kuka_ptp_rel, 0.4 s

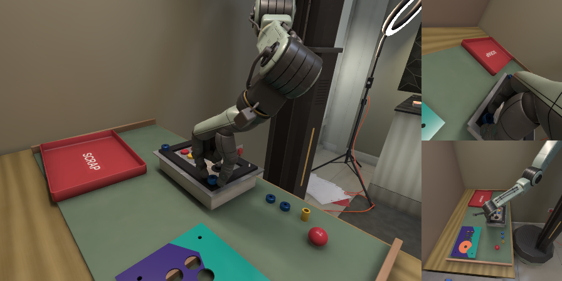R joints -67 34 47 -31 -101 122, 398 452 894, 0 0 -100, 56 -83 0, 12, tips 20 34 149, 20 79 150, 8 52 89, -14 48 80. Torso joints 813. Base. Camera 526 861 1166, -26 -87 -41, -96 27 3

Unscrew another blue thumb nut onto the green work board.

PTP_REL {A1 -0.28, A2 -1.48, A3 2.64, A4 -1.12, A5 0.56, A6 -3.17}
GRIP(5.0)
SET_thumb({thumb_x 0.1, thumb_y 4.1, thumb_z -0.4})
SET_index({index_x -0.2, index_y -2.4, index_z -0.3})
